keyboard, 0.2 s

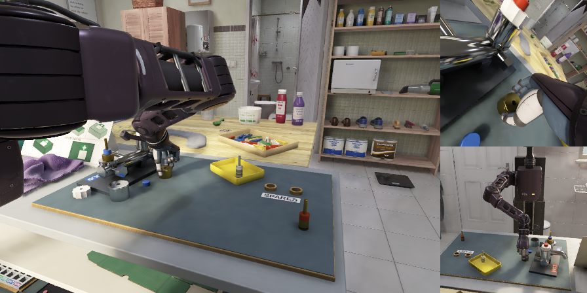R -173 321 785, 0 100 0, 27 0 96, 35, tips 13 16 104, 20 63 105, 6 63 105, -8 34 53, -17 33 48. Base. Camera 1155, 0 30 95, 100 1 0

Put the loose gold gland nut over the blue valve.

> a1 r14 q1 x15 thumb 0 1 0 index 0 -3 -1 middle -1 -2 -1 little 0 0 -1
